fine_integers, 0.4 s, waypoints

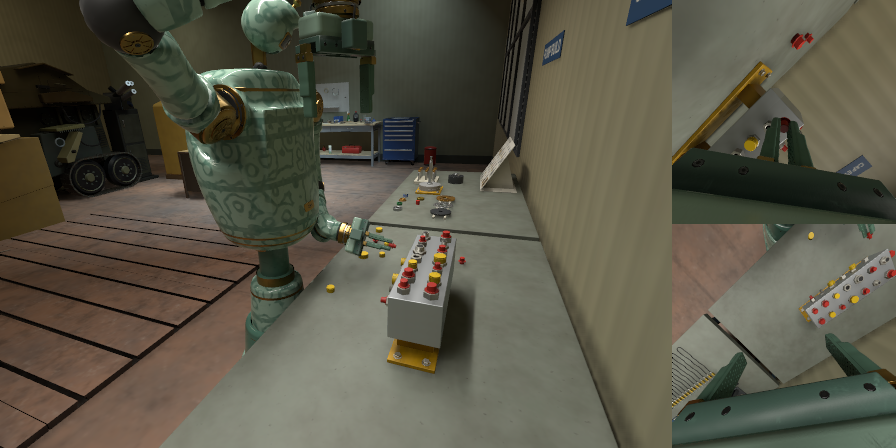R 382 -332 1383, 0 0 -100, 42 91 0, 110. L 359 87 970, 98 5 -17, 12 56 82, 11. Base. Camera 588 -859 1395, -36 87 -34, 93 37 -4
38209,-33244,138294,6783,30651,15,11000,35892,8662,97039,8161,16142,7572,1139,0,0,0

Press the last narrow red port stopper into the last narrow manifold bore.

38217,-33257,138266,6783,30656,21,11000,38057,4877,96280,8081,14354,8025,0,0,2,1
